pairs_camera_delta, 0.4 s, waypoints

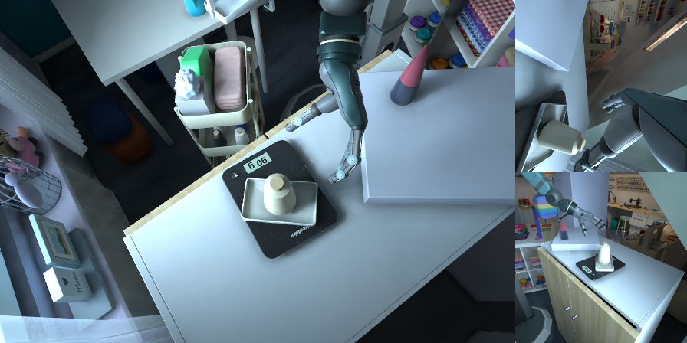R 94 -36 519, -53 70 48, 59 71 -38, 96, tips 15 -12 123, 21 105 124, 4 106 125. Camera 1760, -12 -38 -92

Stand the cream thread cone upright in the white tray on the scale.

position x=+8 y=-11 z=-13 rotation rx=-0.1 ry=-0.4 rz=-0.7 thumb thumb_x=+0 thumb_y=+0 thumb_z=+0 index index_x=+0 index_y=-1 index_z=+1 middle middle_x=+0 middle_y=+0 middle_z=+0
